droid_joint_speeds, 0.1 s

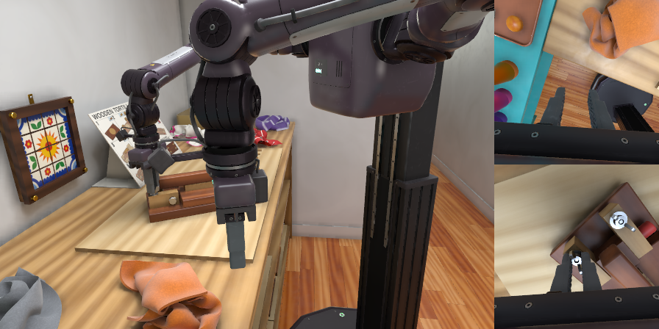R joints 89 31 -108 73 -72 4 -6, 566 -202 917, 0 0 -100, -65 -76 0, 12. L joints 113 56 -122 96 -76 11 115, 495 333 1010, 0 0 -100, -23 -97 0, 31. Torso joints 796. Base. Camera 614 736 1279, -31 -89 -32, -94 34 -4

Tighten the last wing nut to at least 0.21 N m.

[0.04, -0.01, -0.05, 0.01, 0.02, 0.04, 2.11, 1.00, 0.01, 0.00, 0.00, 0.00, -0.01, 0.01, 0.00, 0.72, -0.005, 0.000, 0.000, 0.00]
